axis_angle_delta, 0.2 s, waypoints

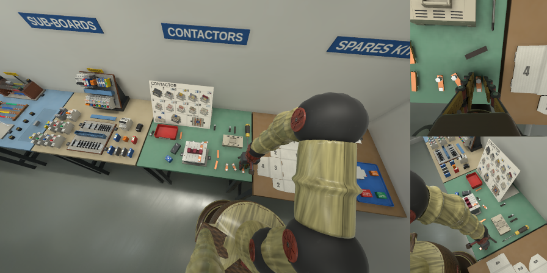R 388 121 25, 0 0 -100, 37 -93 0, 24. Camera 35 221 933, 43 20 -88, 43 -90 0

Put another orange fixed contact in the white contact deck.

position: 0.0 0.0 -0.1; gripper: 0.9
